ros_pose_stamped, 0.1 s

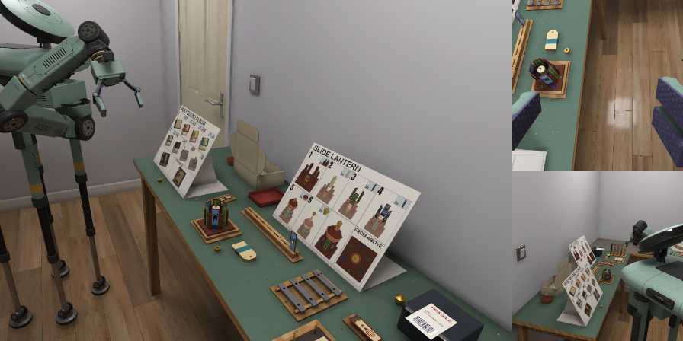R 625 -312 1202, 53 -41 -74, -71 -69 -13, 96. Base. Camera 1153 -1209 1438, -12 91 -39, 99 16 6
pose: {position: {x: 0.6253, y: -0.3121, z: 1.2019}, orientation: {x: 0.850, y: -0.387, z: 0.349, w: 0.082}}
gripper: {position: 0.0956}
base: {forward: 0.0000, left: 0.0000, turn_left: 0.000}

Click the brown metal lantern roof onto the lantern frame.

pose: {position: {x: 0.6254, y: -0.3114, z: 1.2021}, orientation: {x: 0.850, y: -0.386, z: 0.349, w: 0.082}}
base: {forward: -0.0185, left: 0.0335, turn_left: 0.000}
